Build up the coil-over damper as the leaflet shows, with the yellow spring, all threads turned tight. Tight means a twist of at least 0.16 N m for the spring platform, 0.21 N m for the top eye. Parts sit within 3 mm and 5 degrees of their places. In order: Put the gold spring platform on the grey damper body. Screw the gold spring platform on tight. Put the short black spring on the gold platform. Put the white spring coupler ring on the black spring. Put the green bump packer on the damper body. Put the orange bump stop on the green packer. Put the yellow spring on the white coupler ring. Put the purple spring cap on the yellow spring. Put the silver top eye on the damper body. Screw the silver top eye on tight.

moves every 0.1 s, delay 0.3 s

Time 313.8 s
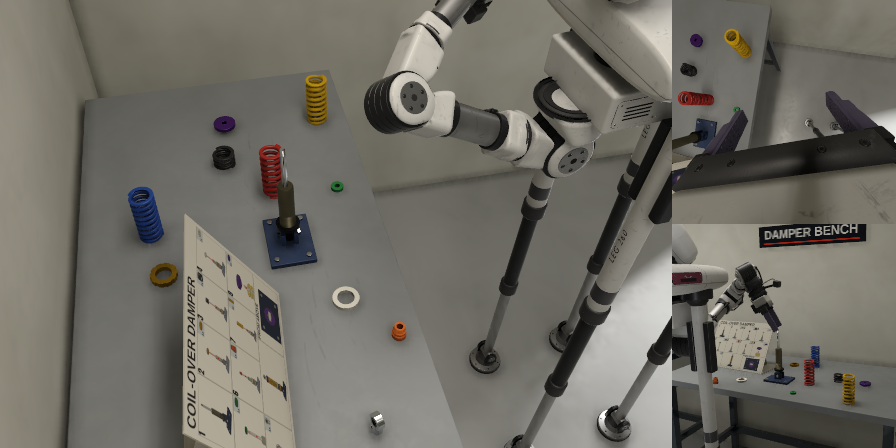C547 R556696576474588540583498556110e525671479

hold
B504500500
B514500500
B528499500
B541498500
B552498500
B559498500
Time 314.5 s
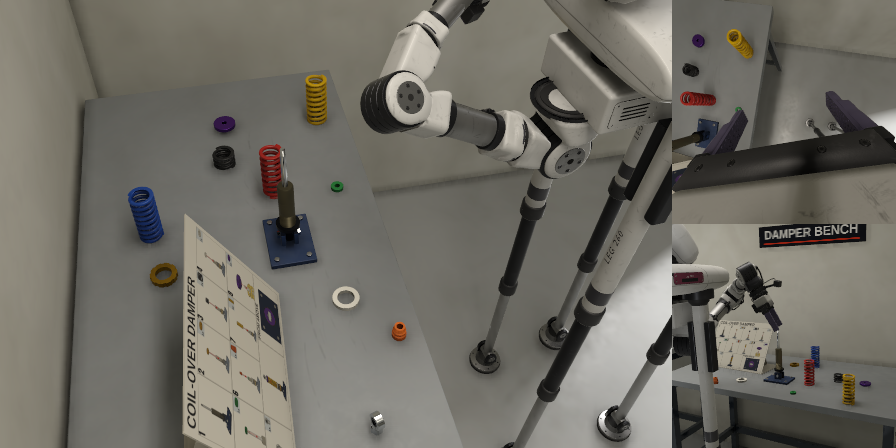C547 R553696575474588540583499556110e523671478

B562498500
B561498500
B557499500
B549499500
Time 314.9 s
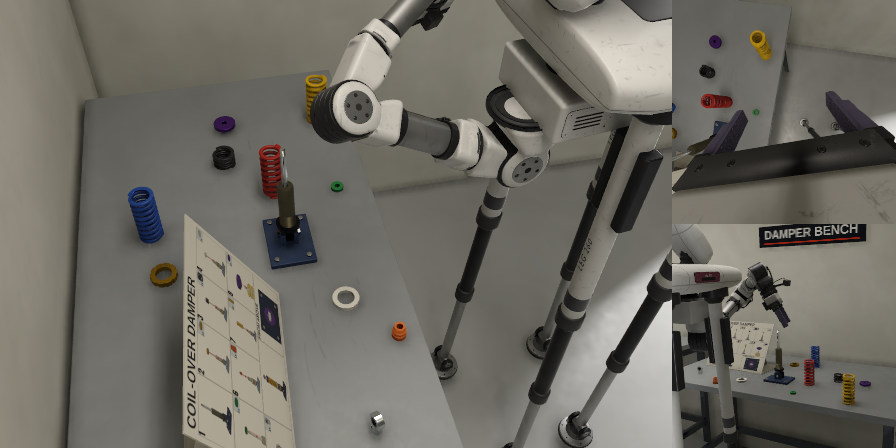C547 R531696568474588540583499556110e503671472

B539499500
B527499500
B513499500
hold
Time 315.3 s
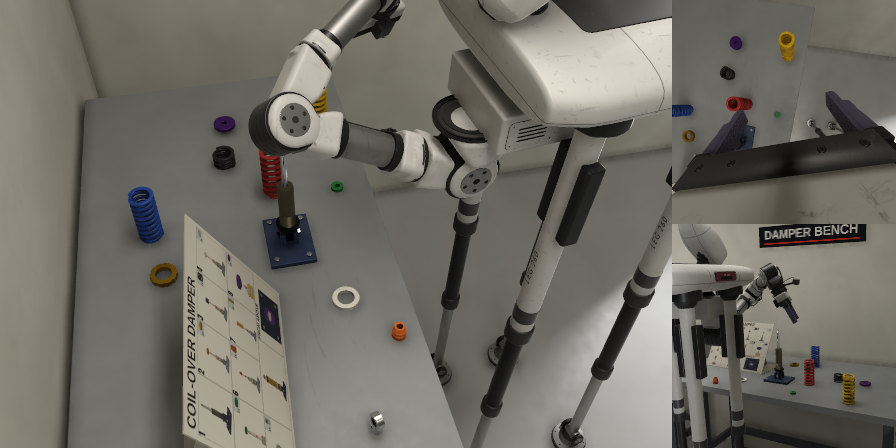C547 R508696561475588540583498556110e479671465

hold
hold
hold
hold
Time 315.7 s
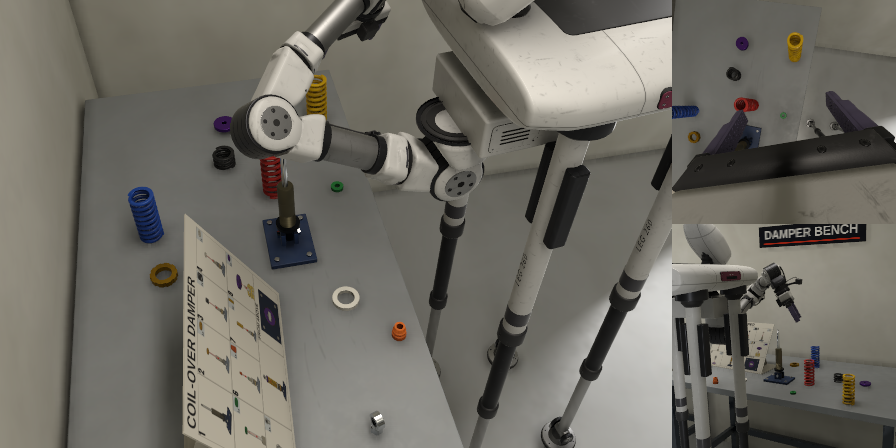C547 R503696560475588540583498556110e472671463

hold
R493503495501497500500
R484507490501493501497
R474511484502488502500
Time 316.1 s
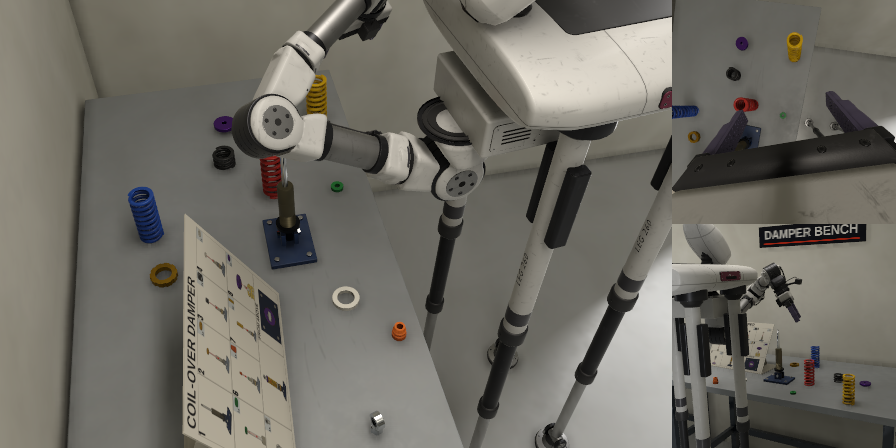C547 R504696560474588540583498556110e472671463

R468513479502484503494
R464515475503482503500e507513469
R462516474503482503500
R461516475502482503500
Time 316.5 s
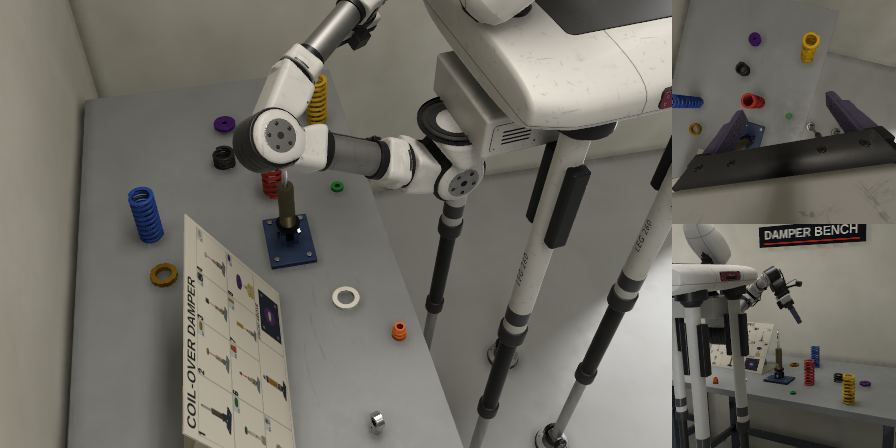C547 R495700555468586539575498566105e473673457

R461516475502482504496
R461516474502482504500
R462517474501481504497e510507480
R462516474501481504500e509506484
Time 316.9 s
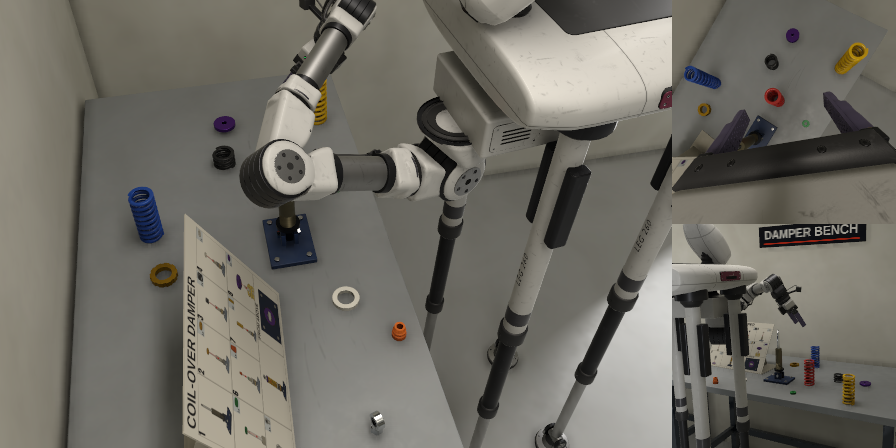C547 R481706545456584532557498582104e477678444

R462516474501482504500e509505486
R462516474501482505500e508503489
R462516475500481505495e505501492
R462516475500481504500
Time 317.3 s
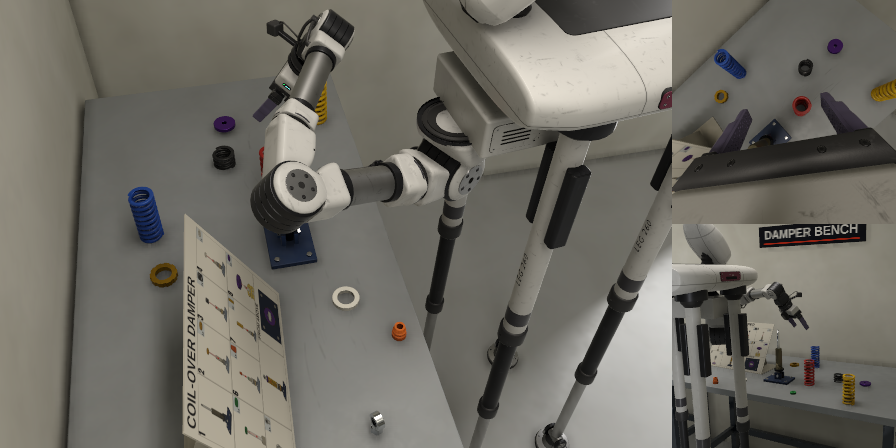C547 R462714533443580519530499596097e481682434

R463516475500482504500
R463516474499482505500
R464517474499481505496
R465518475499481504500
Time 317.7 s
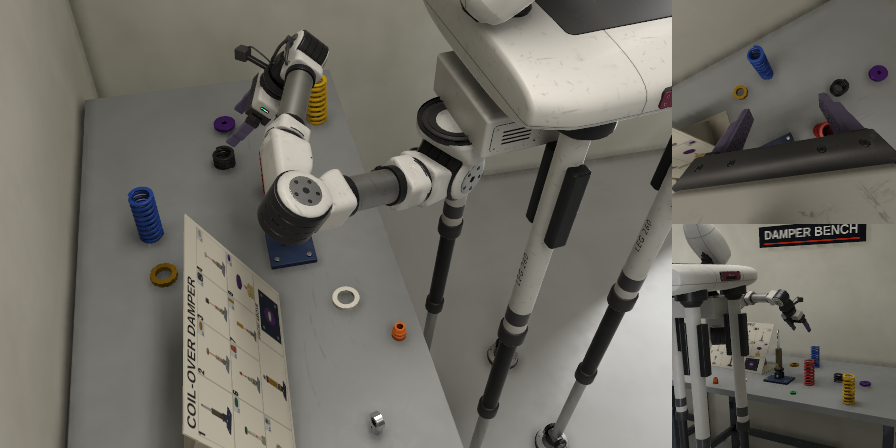C547 R446721522435576502503499600092e484683430

R465518476499482504500
R466519476498482504500
R468521477498482504496
R471522477498481504500
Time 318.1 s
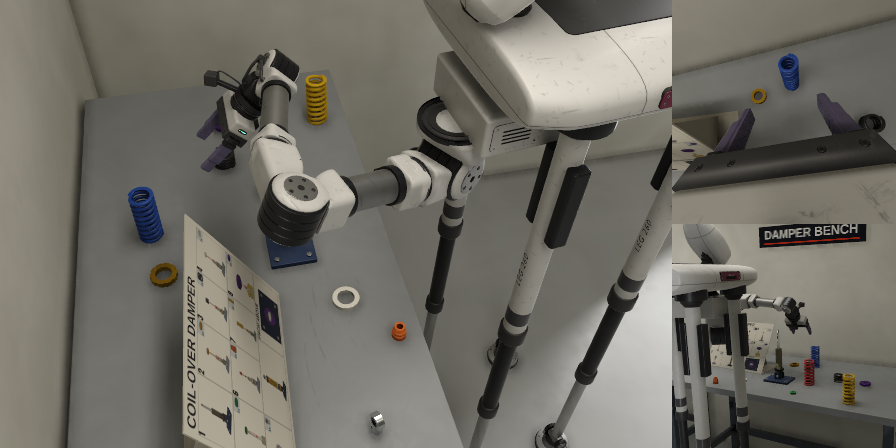C547 R430729511432572483475500597088e483684431

R473524477498481504500
R477527478497482504500
R482532480497482504500e487510516
R491539482497482503500e487505519
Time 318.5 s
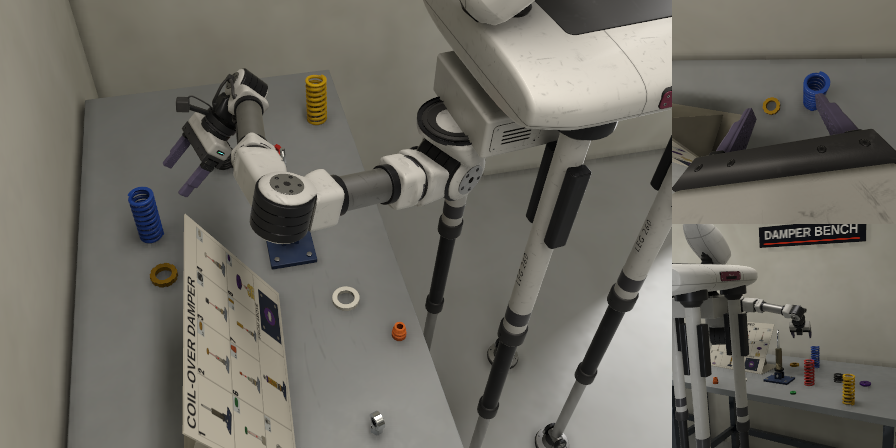C547 R417738500436567463449500586084e479687435

R500546483497483503497e488502520
R503548483497484503497e488508519
R501544483498485502497e488509521
R499533486498488501497e491509515
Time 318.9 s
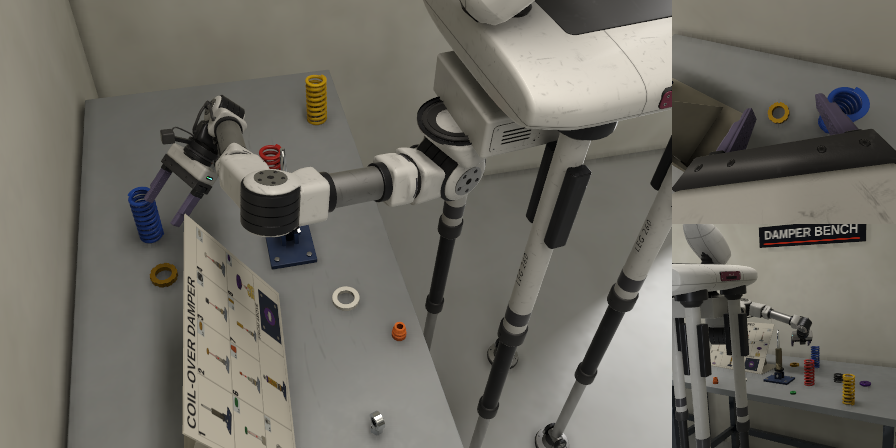C547 R411753492445562444428500570084e474691441

R498521490499492501500e495510507
R499511495
R499503499500499500500
hold
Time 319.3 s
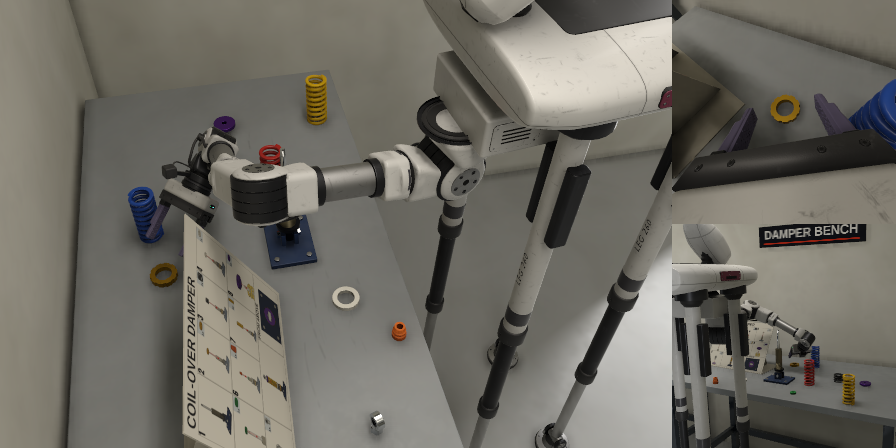C547 R411770485456558432416500554081e469695449

hold
R498506496
R497513492
R495521489
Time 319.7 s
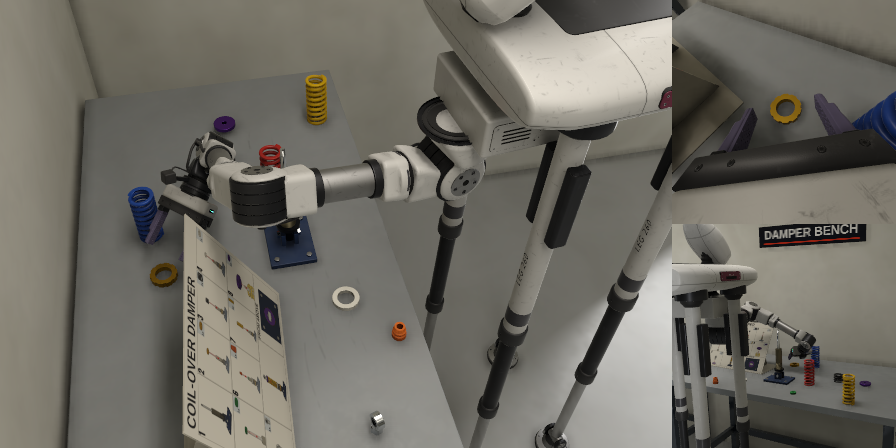C547 R411772484457558431415500552081e468697450

R493524487500500500491
R494520488
R496514492
R498507496
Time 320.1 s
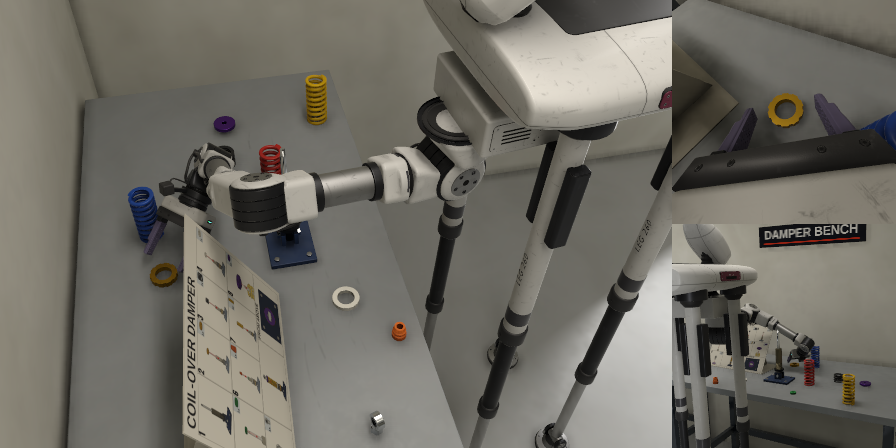C547 R409778481457558431415500552081e468700449

hold
hold
R500500500500500500474
hold
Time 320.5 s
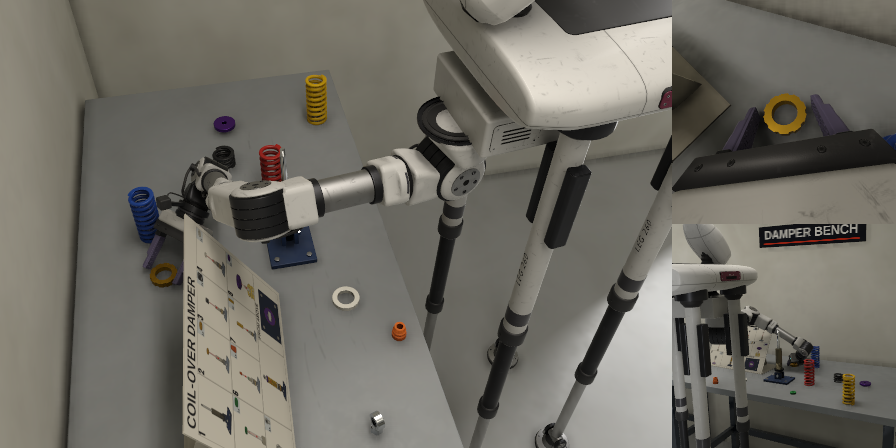C547 R407783478457558431415500552072e468703448

hold
hold
hold
hold
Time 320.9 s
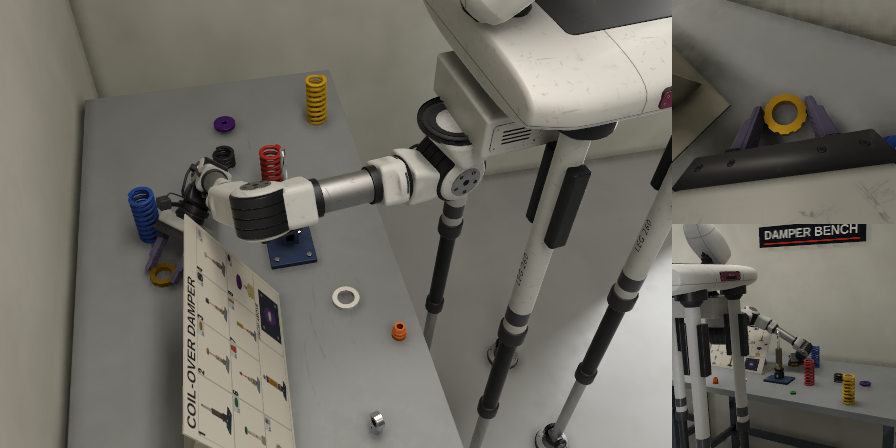C547 R407783478457558431415500552057e468703448

R500490500500501500500
R500478500500502500500
R497463499500505500500
R494453499500509500500
R492447497500513500500
R491446496500516500500
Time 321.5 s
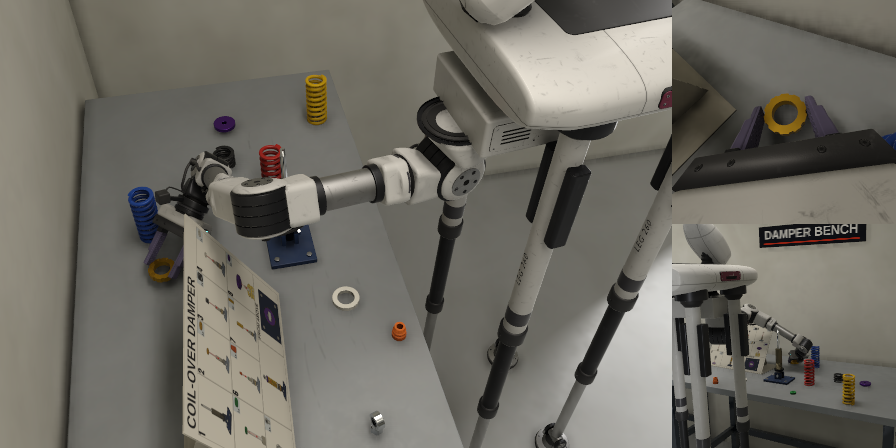C547 R407777478456558432416500554057e469700447

R490446496500518500500e527474472
R490446496500518500500e529491464
R490446496500518500500e529499464
R490445496500518500500e528497470
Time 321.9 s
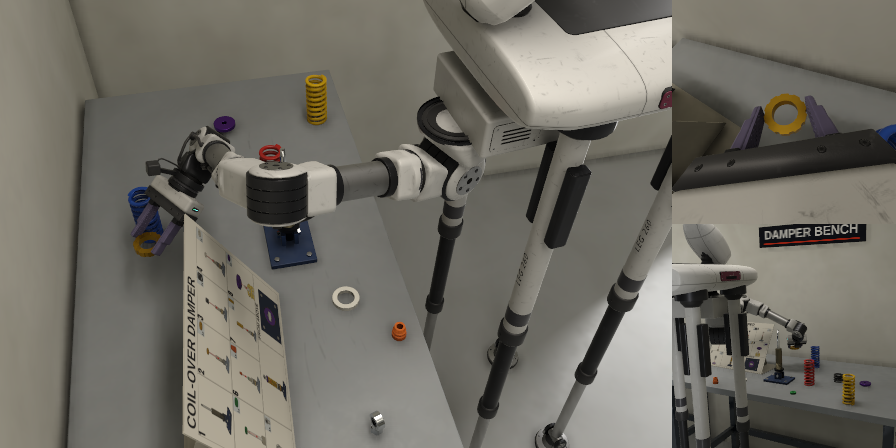C547 R404754476443558443429500571057e477685439

R490445496499518501500e527499473
R490445496499518501500e525501476
R490446496500518500500
R490446496500518500500
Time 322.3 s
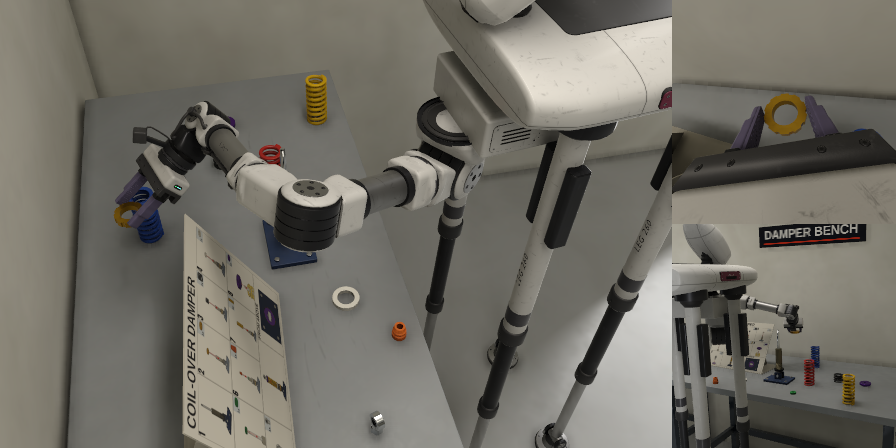C547 R400731475430559460451500587057e489682425

R491447497500517501500
R491451497500516501500
R493463498500513500500
R496476498500508500500
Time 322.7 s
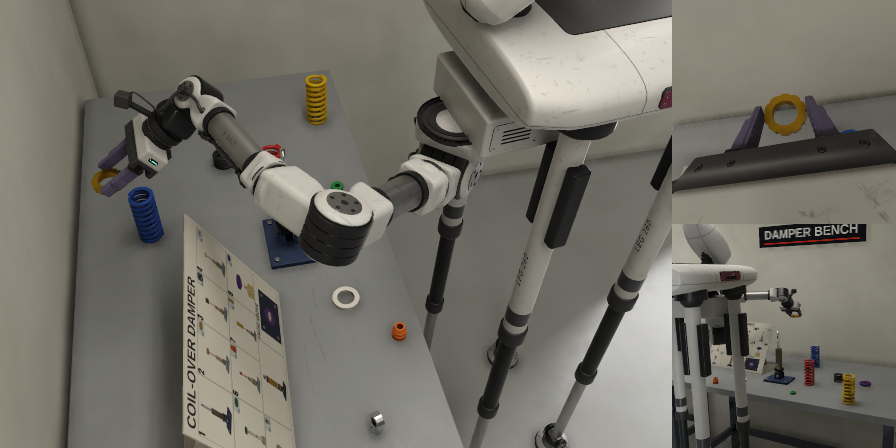C547 R395707473422559480475501597057e500679417

R498488499500504500500
R499496500
hold
hold
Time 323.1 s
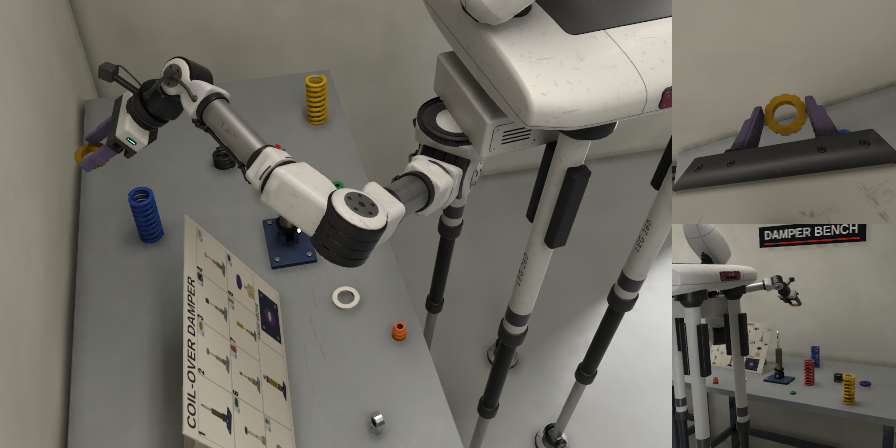C547 R393693472419559493491500600057e504677415

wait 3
R501501500
hold
R500500500
hold
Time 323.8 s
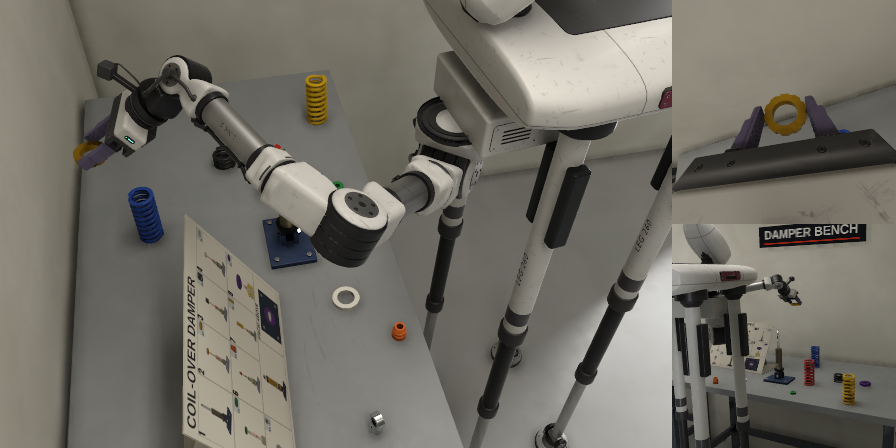C547 R393693473419559493492500600057e504677415

hold
B497500500
B489499500
B479499500
B468498500
B457498500
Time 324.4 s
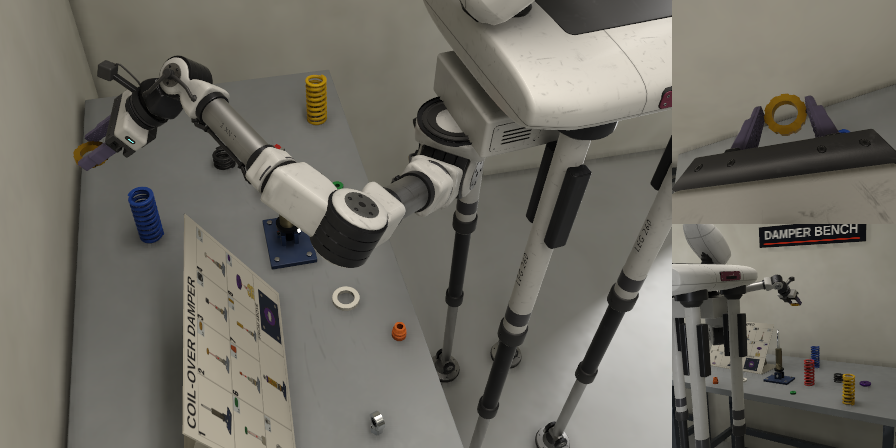C547 R393693473419559493492500600057e505677415

B449497500
B442497499
B437497499
B434496499
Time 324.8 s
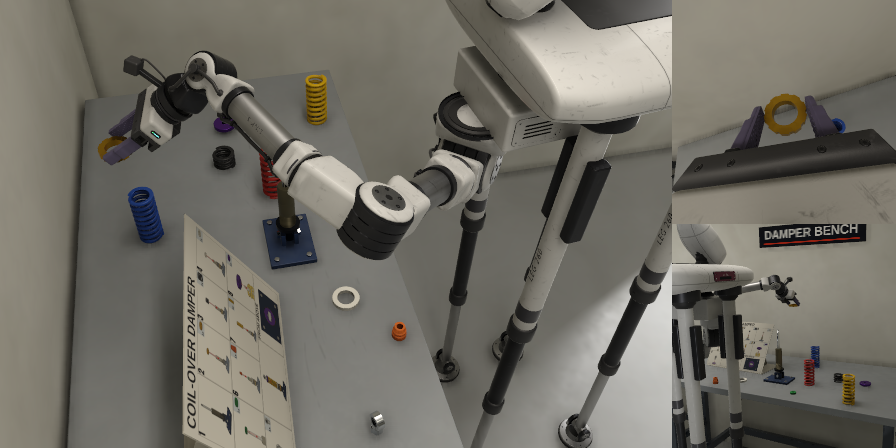C547 R405694477419559493492500600057e516677420

B433496500
B434496500
B437497500
B441497500
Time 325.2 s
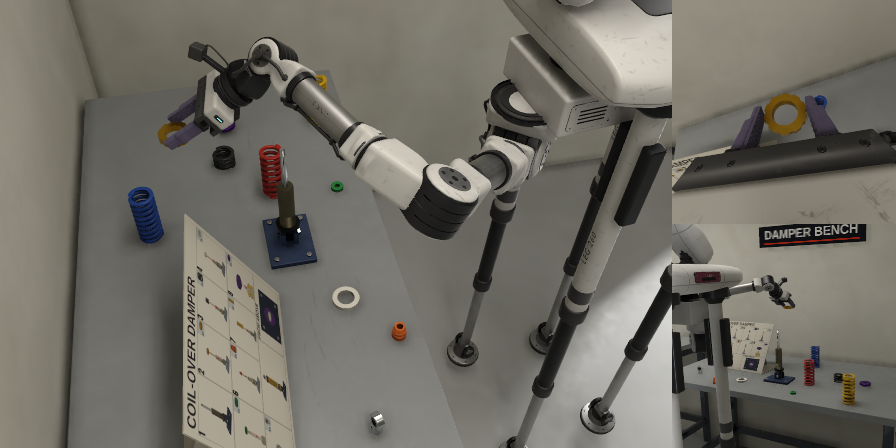C547 R430693488419559493492500600057e541677430

B447497500
B455497499
B465498499
B476499500
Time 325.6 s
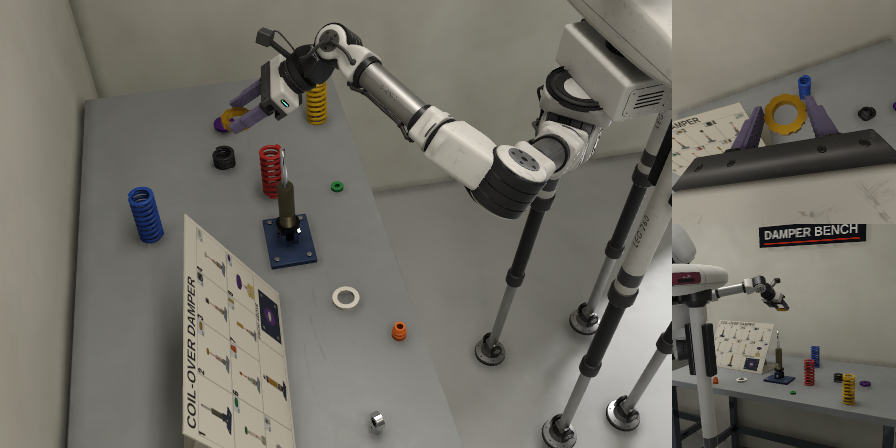C547 R456693498419559493492500600057e567677440

B487499500
hold
hold
hold
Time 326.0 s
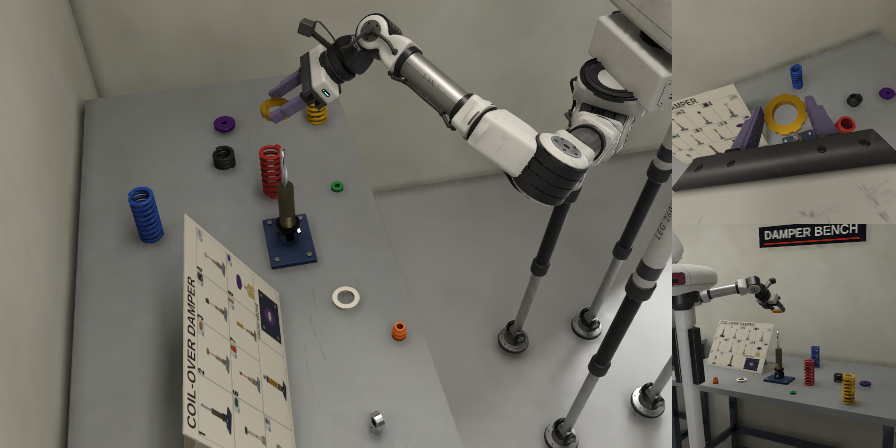C547 R471693504419559493492500600057e582677446

hold
hold
hold
hold
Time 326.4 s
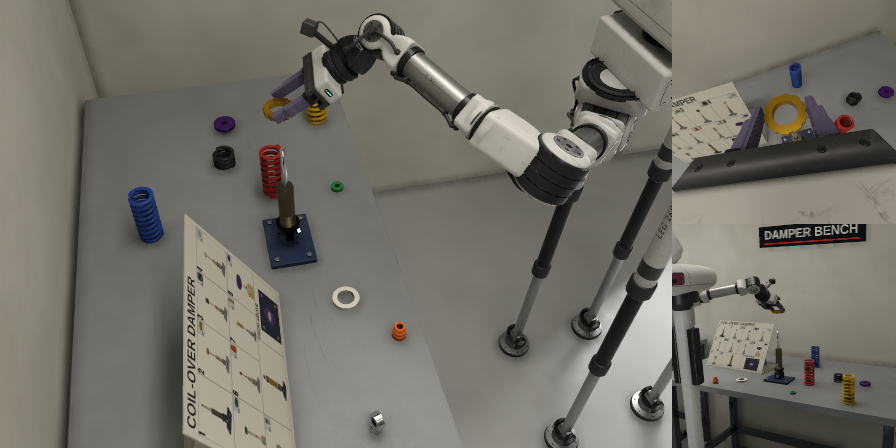C547 R471693504419559494492500600057e582677446

R500502500500496500500e493506502
R500504499500491500500e487510504
R500508499500485500500e485502510
R500510498500480500500e483494516
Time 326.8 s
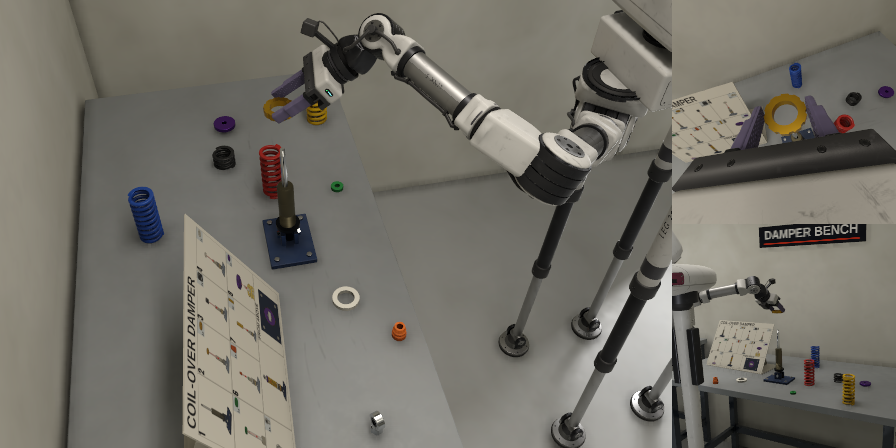C547 R471693504419559493492500600057e582677446

R501511498500477500500e476501519
R501512498500476500500e472505522
R501513498500475500500e473501526
R501512498500475500500
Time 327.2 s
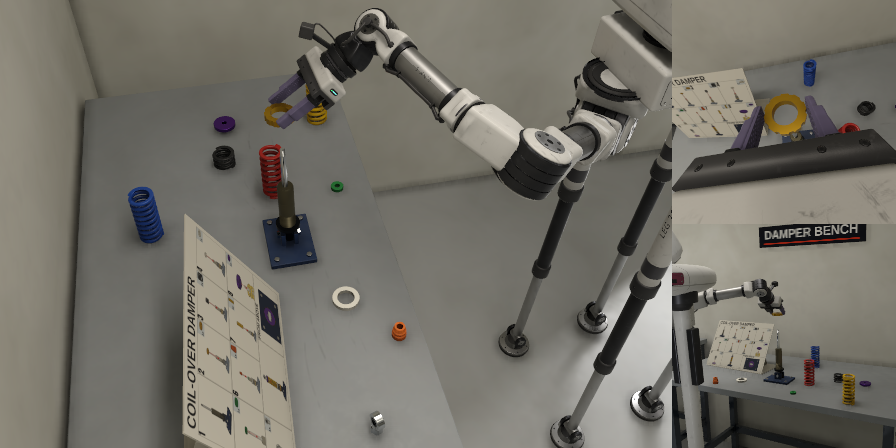C547 R471697504423559474468500595057e576678450

R502511499500476501500
R502512499500479500500e482494526
R501512499500485500500e488495519
R500511499500491500500
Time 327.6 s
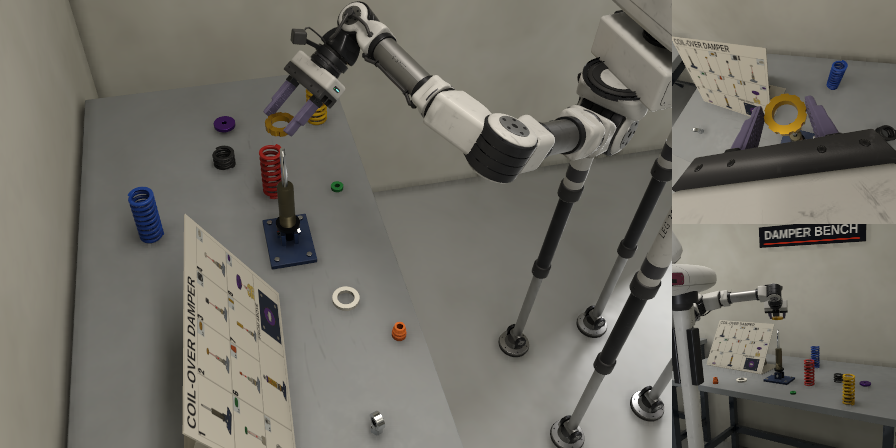C547 R472702503437559449436499577057e565679461

R500507500500496500500
R500502500
hold
hold
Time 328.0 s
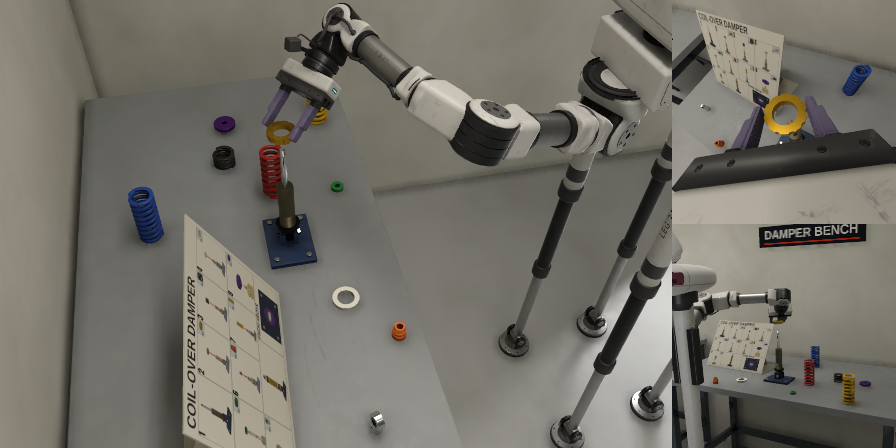C547 R472707503448558437423499563057e559678469

hold
hold
hold
R499500500
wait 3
